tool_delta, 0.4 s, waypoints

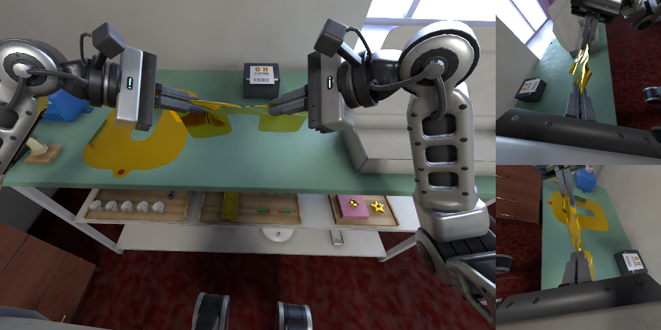R 51 218 312, -71 58 41, 2 -56 83, 2. L -91 218 318, 84 46 29, -3 56 -83, 2. Base. Camera 405, 0 77 64, 100 0 0

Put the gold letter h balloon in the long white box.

R500501500500500500498 L500500500500500500498 B533500484
